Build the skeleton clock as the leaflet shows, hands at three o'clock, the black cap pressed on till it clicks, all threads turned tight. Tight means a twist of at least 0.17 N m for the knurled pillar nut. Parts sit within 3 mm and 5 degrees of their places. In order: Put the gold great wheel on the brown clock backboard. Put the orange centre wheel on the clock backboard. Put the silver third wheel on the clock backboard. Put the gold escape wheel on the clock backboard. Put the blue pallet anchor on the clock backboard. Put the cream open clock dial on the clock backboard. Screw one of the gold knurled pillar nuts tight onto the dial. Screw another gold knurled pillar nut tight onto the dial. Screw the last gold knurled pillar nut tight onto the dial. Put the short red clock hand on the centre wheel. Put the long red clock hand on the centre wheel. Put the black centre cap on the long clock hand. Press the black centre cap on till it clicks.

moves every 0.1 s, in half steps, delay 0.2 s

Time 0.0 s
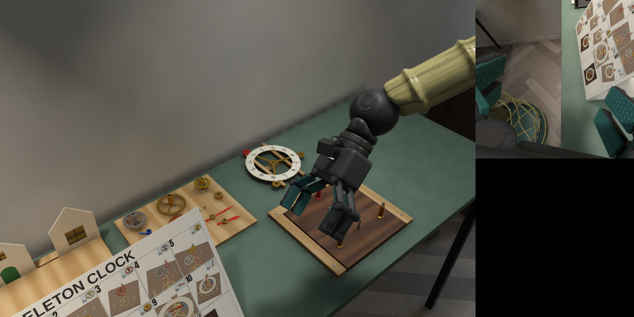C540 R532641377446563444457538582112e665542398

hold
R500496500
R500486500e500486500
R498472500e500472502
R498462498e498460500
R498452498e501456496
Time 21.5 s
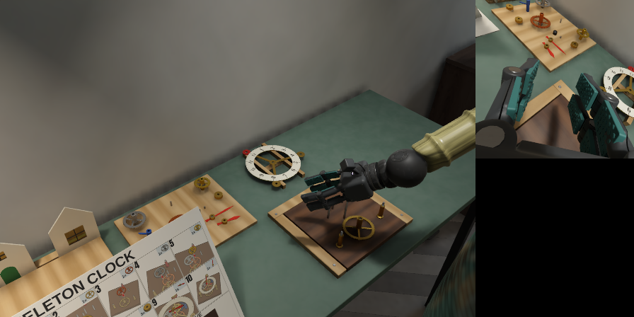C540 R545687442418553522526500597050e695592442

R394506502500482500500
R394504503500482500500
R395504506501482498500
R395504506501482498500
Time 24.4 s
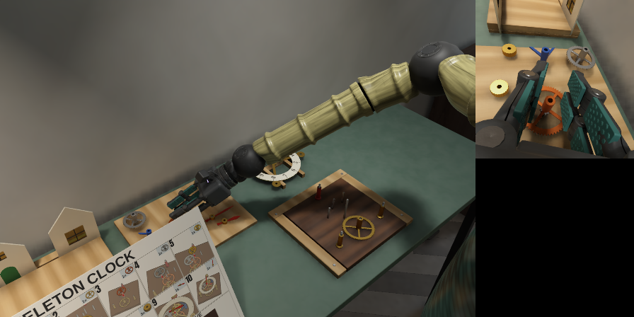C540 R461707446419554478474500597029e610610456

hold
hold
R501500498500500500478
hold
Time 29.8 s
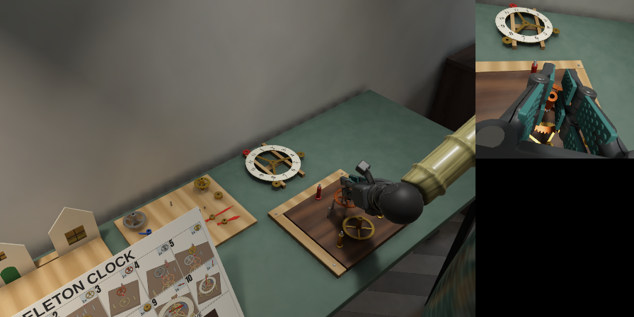C540 R573690450479555581597500525012e680601449

R500514500
R498528499
R498538499
R498540499
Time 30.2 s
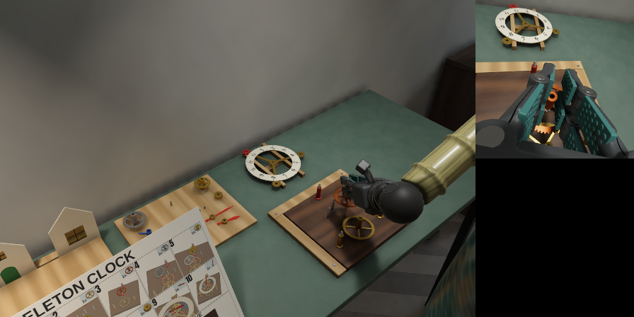C540 R573690450479555581597500525012e680601449

R498540499
R497540501
R497540501
R500536500
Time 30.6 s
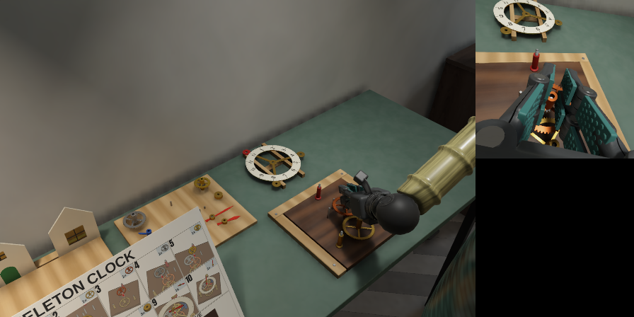C540 R573699450479554581597500525012e676605450

R500528500
R500514500
hold
hold
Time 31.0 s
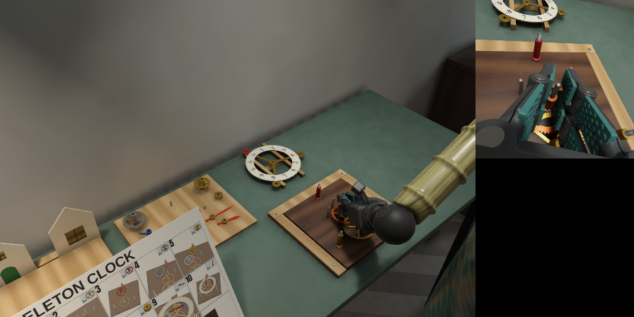C540 R573707450479554581597500525012e674609451

R500502500500500500510
hold
hold
hold
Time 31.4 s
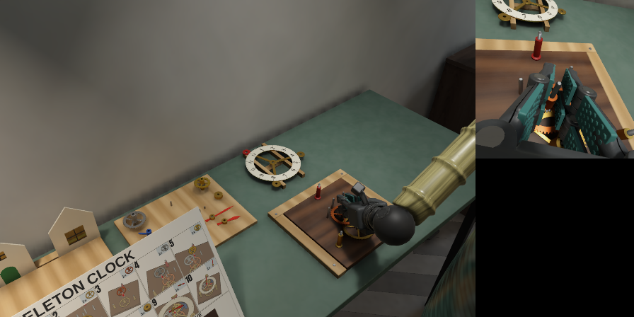C540 R573707450479554581597500525014e673609451

R499496497
R499494497
R498482499
R500466500
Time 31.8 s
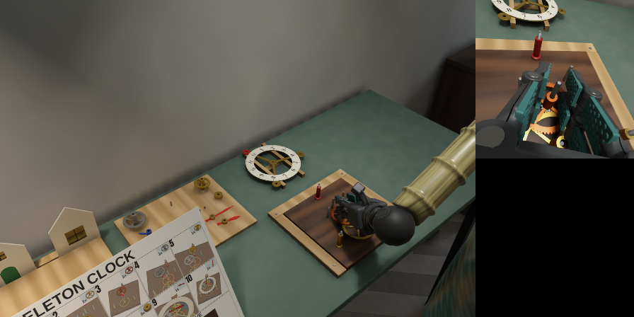C540 R573707450479554581597500525022e673609451

R498442499500496500527
R492414498500488500500
R470418496500480500500
R433444499500476500500
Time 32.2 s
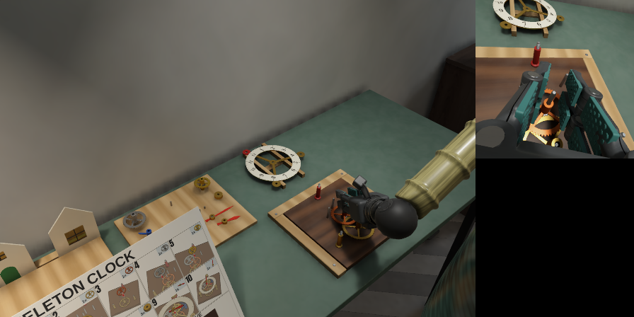C540 R573700450478554581597500526022e677605450

R405472501500476500500
R392492501500476500500
R393502499502476501500
R396504498502474501500
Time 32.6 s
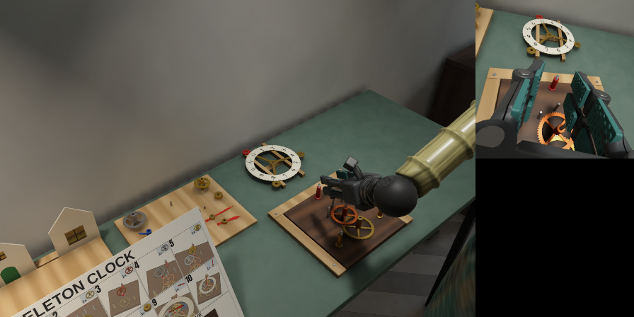C540 R560687450465555576591500542048e675597451

R396504498500474500500
R393504499499476502500
R391504500499476502500
R393504499500474500500
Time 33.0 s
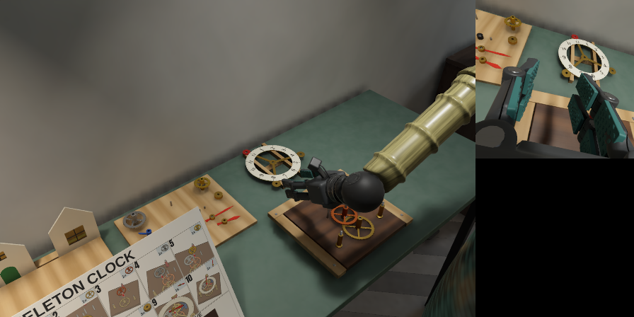C540 R536687450452554569582499558049e657595456

R393504499500474500500
R395504500500474500500
R393504499500474500500
R393504499499476502500
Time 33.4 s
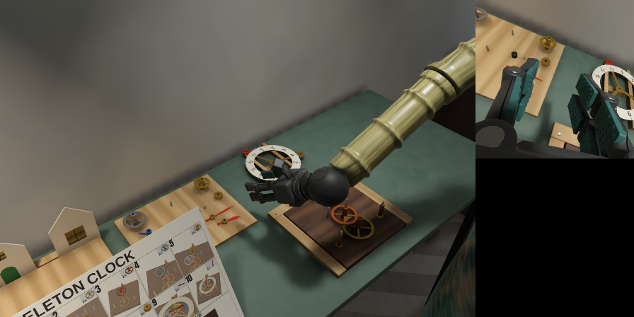C540 R512688450440554559570500572049e641594459

R393504499499476502500
R395504500500474500500
R395502500500474500500
R395502500500476500500
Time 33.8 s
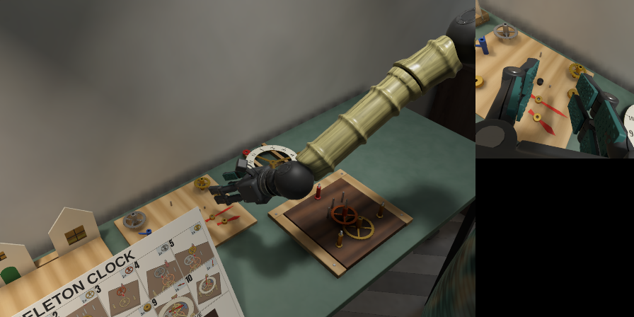C540 R489689450430554547555500583049e624593459

R393504499499476502500
R393506499499476502500e423502485
R392506501500474500500
R392504501500474500500
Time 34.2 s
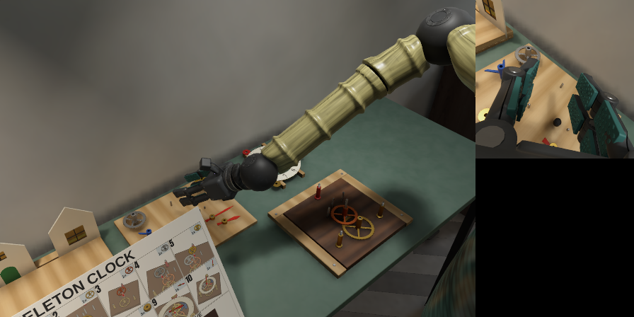C540 R465690449422553533539500592049e608593457

R398504498500476500500
R401506500500478500500
R420516501500482500500
R445534501500490500500
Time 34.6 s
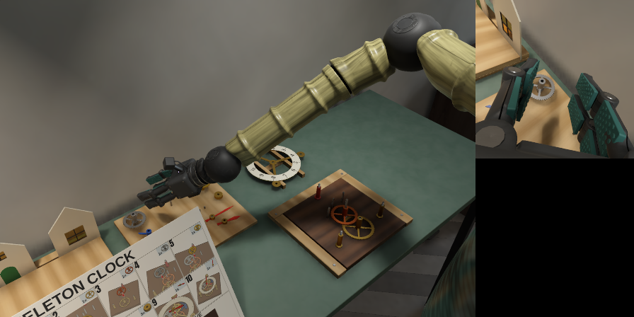C540 R442691449417553517520500598049e589593452

R470542501501496503500
R489538501
R501526503500500500500
R502512501
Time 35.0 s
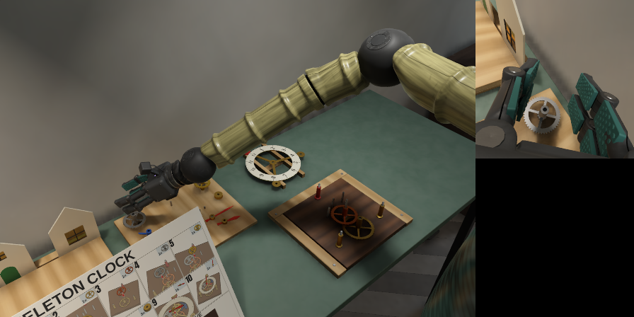C540 R428697449416553509511500599049e578600447

hold
hold
hold
hold
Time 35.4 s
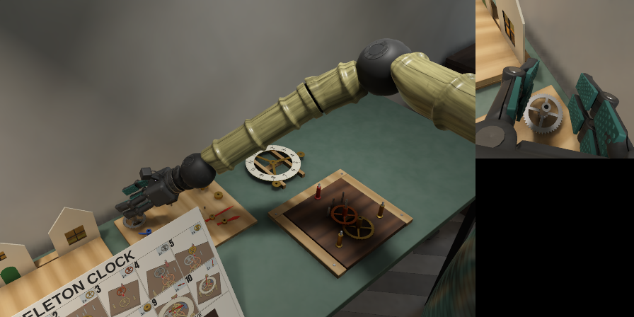C540 R428700449416553509511500599049e578604447

R502500501
hold
hold
hold
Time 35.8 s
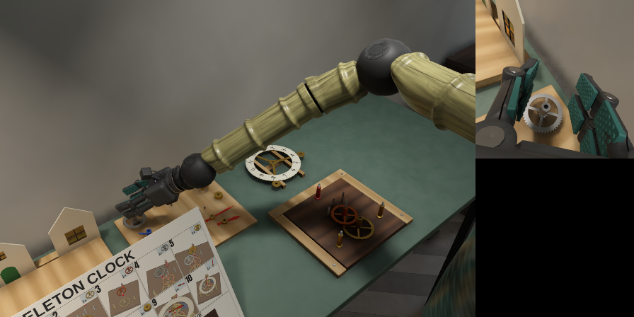C540 R428700449416553509511500599049e578604447

R500512500500502500479
R499526497500504500500
R499530497
R500528500
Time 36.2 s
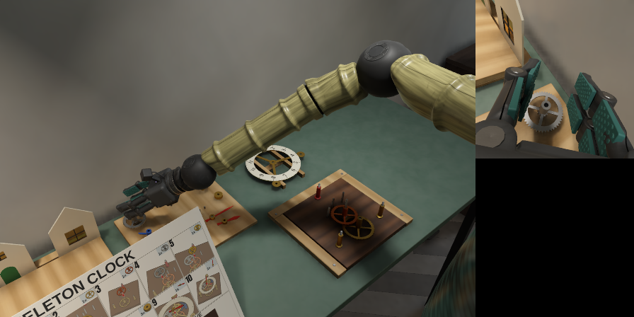C540 R428702449416553510512500599038e578605447

R500522500
R501520498
hold
R498502499
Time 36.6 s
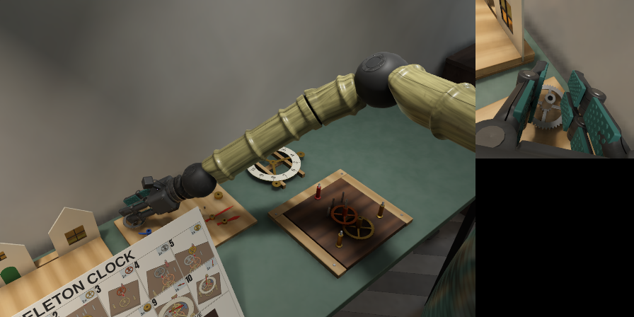C540 R428708449416553511513500599028e578611446

R500500500500502500500
R501500498500502500478
hold
hold
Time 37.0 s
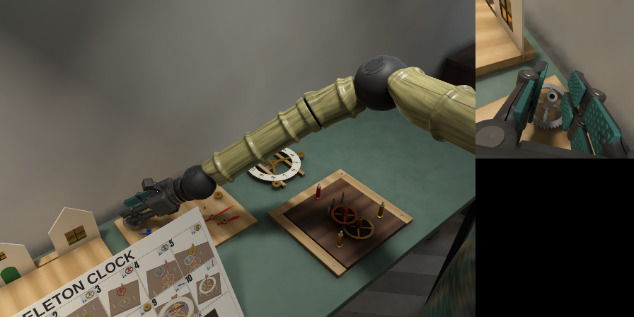C540 R428709449416553511514500599028e578612446

hold
hold
hold
R500482500
R502464501
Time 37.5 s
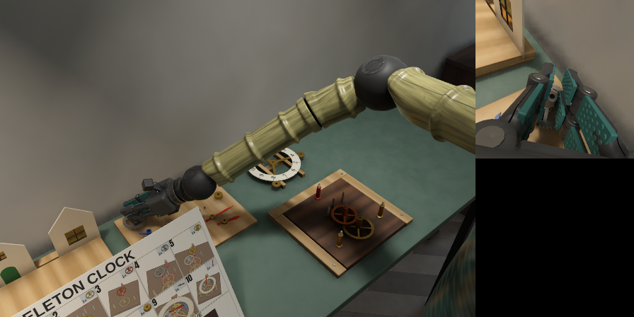C540 R428709449416553512514500599013e578612446

R508442501e503440509
R521434499e518432514
R557448500e551442525
R590470502
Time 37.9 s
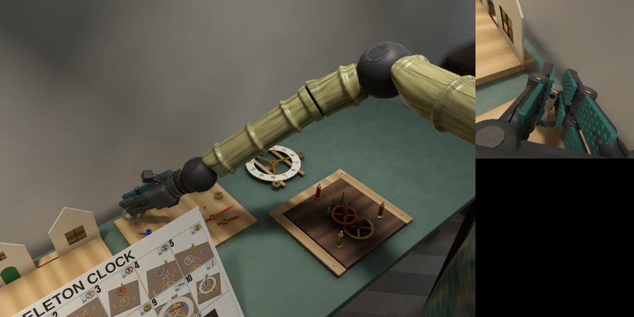C540 R429702449416553512514500599013e579605447

R604484502
R606490503
R605494500
R606492498
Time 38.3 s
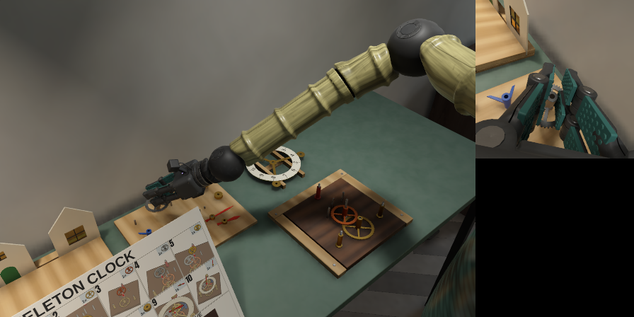C540 R446694449416553512514500599013e594596454

R608492499
R607492501e604492511
R606494503e603490506
R605494500
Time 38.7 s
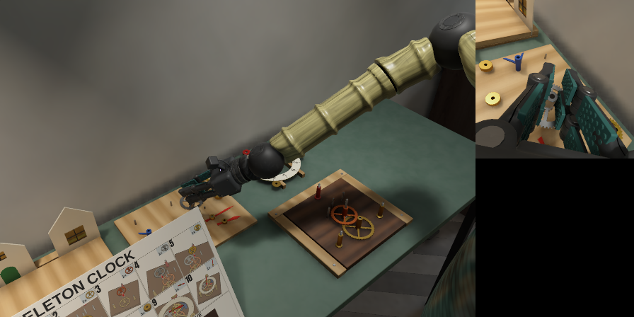C540 R472692450416553512514500599013e618595458

R605494500
R605492500
R607492501
R607494501
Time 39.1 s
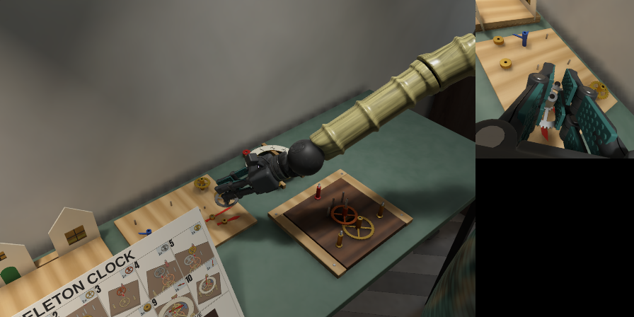C540 R496690450416553512514500599013e641594459

R607494501500500500500
R605492500
R607492501
R607494501
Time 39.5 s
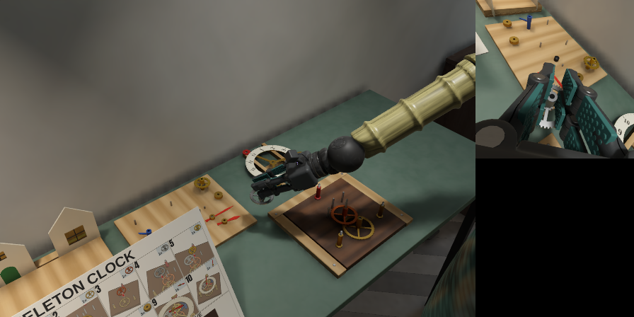C540 R519689450416553512514500599013e665593454

R605494500
R604494502500500500500
R601496501
R594498501
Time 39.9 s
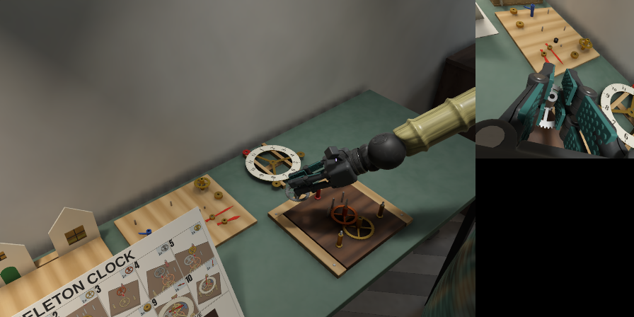C540 R542687451416553512514499599013e689591445

R573516501
R546534500498500499500
R522538503
R504530501500500500500
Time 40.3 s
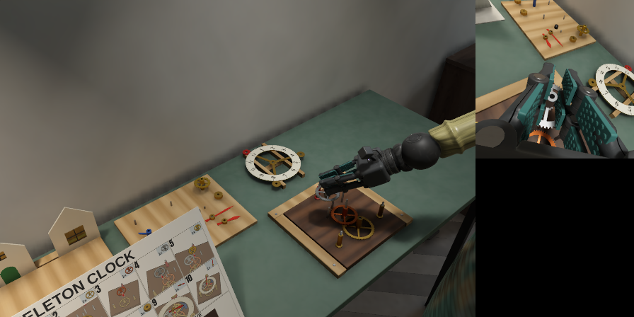C540 R561689451416553512514500599013e708592434

R500518500
R501506498
hold
hold
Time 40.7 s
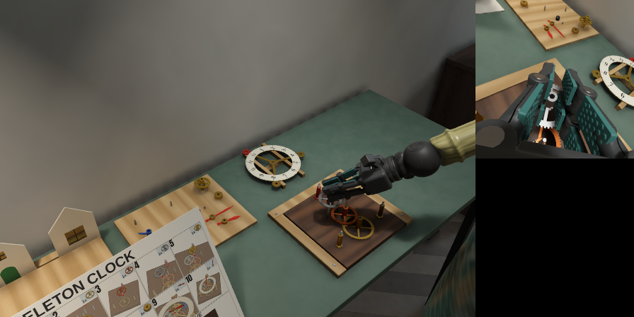C540 R562694451416553512514500599013e711597432

hold
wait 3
R496500499
hold
hold
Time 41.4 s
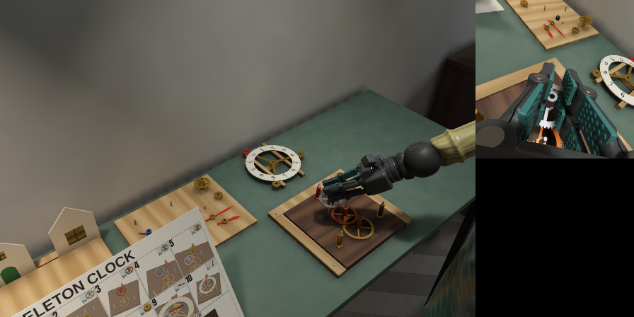C540 R563694451416553512514500599013e711597432

R501498498
R501500498
R500508500500502500500
R500516500
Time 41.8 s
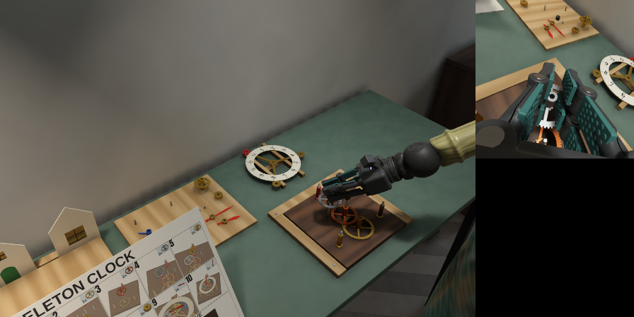C540 R562695451416553512514500599013e710598432

R501522498
R500522500
R500528500
R498536499
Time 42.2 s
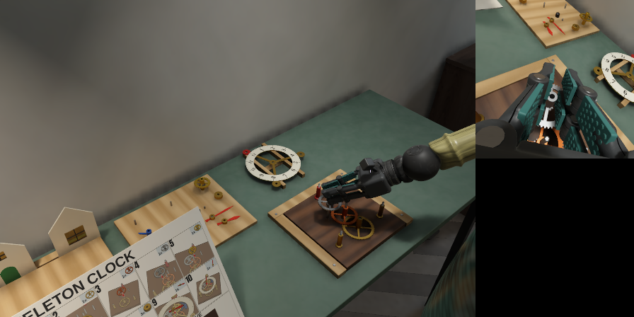C540 R562698451416553513515500599013e710601432

R498538499
R499532497
R501516498
R500504500
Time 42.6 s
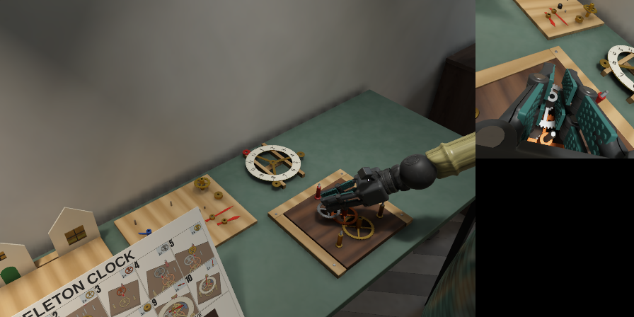C540 R562705451416553513515500599013e710607432

hold
hold
R498500499500502500510
R498500499500500500509
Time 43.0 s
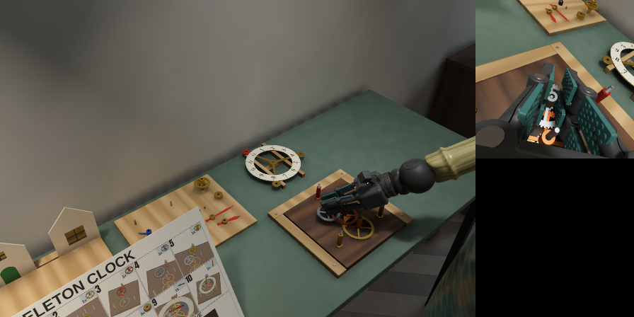C540 R563707451416553513515500599013e710610431

hold
hold
R499496497
R501494498
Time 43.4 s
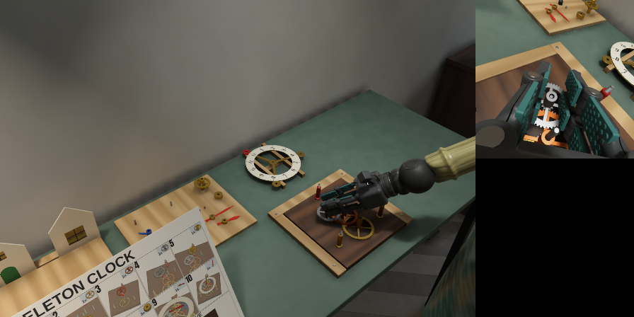C540 R563708451416553513515500599022e710610431

R500482500
R500466500
R498448499500504500528
R496436499500510500500
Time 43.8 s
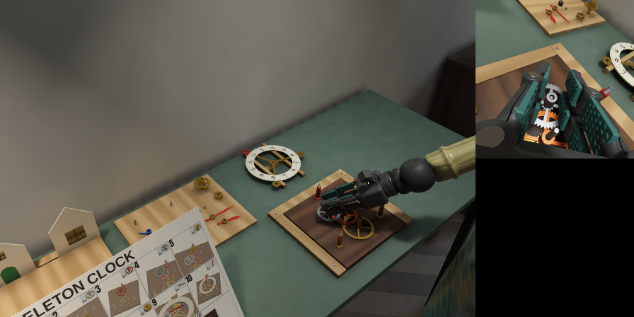C540 R563706451416553513515500599022e710608431

R494430500501512498500
R472442508501516498500
R439458520500520500500e451488535
R415480529500522500500
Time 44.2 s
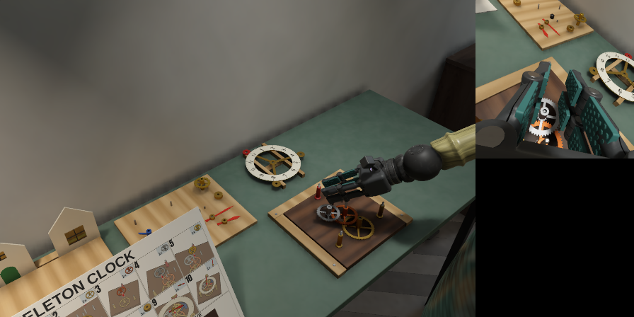C540 R562693451417553518521500598022e711598431

R403496534500522500500
R398502534500522500500
R398504534500524500500
R399504532500524500500
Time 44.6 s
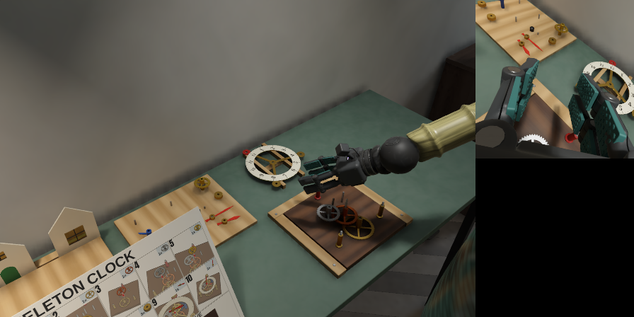C540 R546687457421553531536500593050e696597442

R399504533502522501500
R399504533502522501500
R398504534500524500500
R398502534500524500500
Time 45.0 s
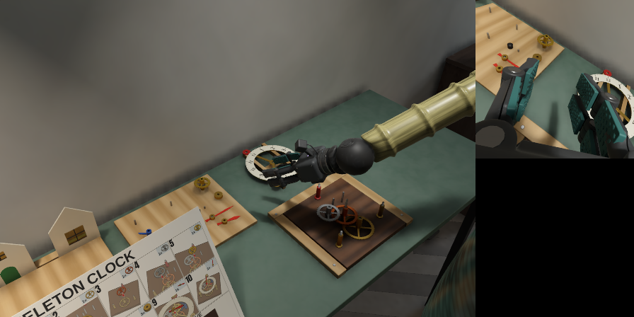C540 R527688464427553542550500587050e671599453

R399504533502524501500
R397504532502524501500
R397504532500524500500
R401504533500522500500
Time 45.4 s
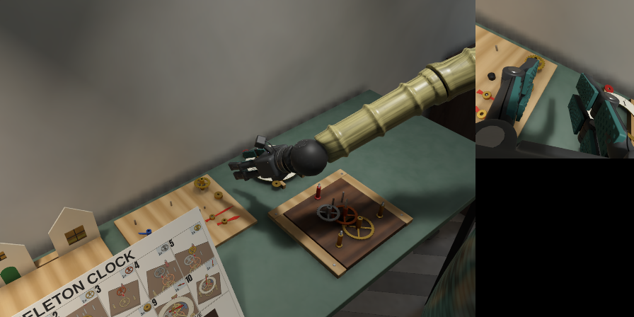C540 R502689473436553555566500576050e644602458

R404504532502522501500
R423516523502518501500
R446534516500510500500
R472540510
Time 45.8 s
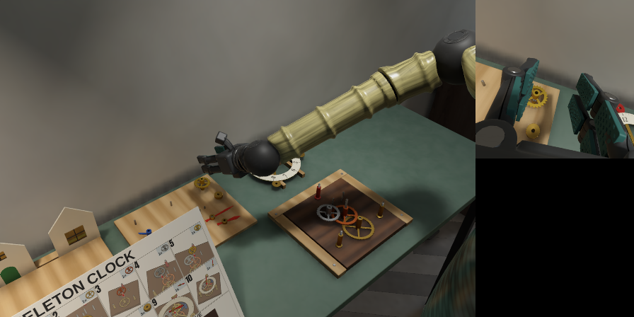C540 R481690480446553565577500564050e619605458

R491536503
R500526500
hold
hold
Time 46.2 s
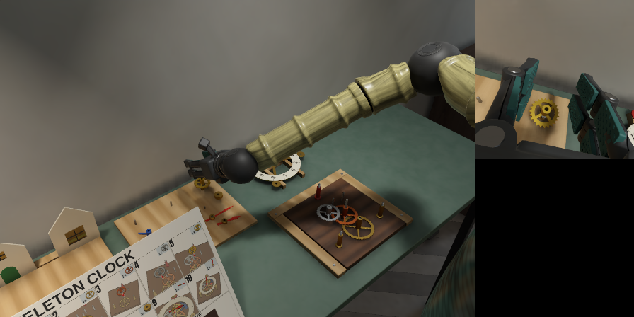C540 R473696482449553568580500560050e609611456

hold
hold
hold
hold
hold
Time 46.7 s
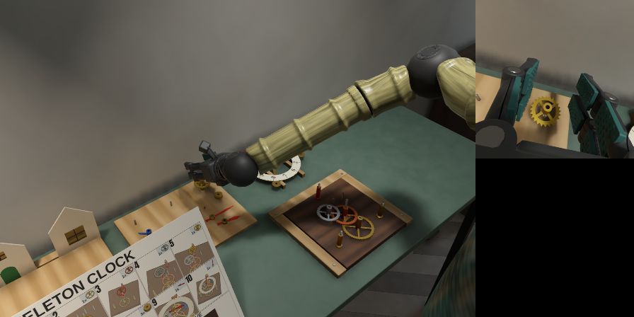C540 R473699482449553568580500560050e609612456

hold
R501514503500502500479
R501526504500504500500
R499530502
R499526502
R500524500
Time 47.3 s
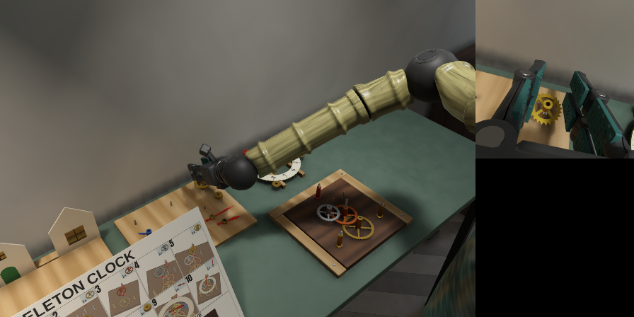C540 R473702483450553569581500559029e608614455

R501520498500502500500
hold
R500502500
hold
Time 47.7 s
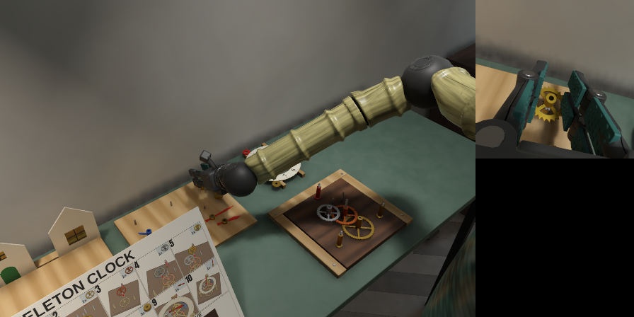C540 R473707483451553569581500558029e606617454

R500498500500500500478
hold
hold
hold
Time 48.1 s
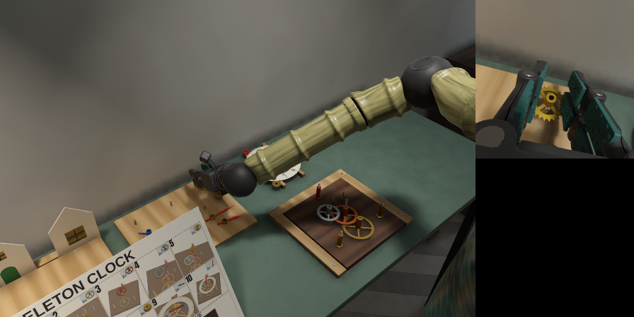C540 R473707483451553569581500558024e606618454

R500500500
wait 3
R500484500
R501464498
R507442498
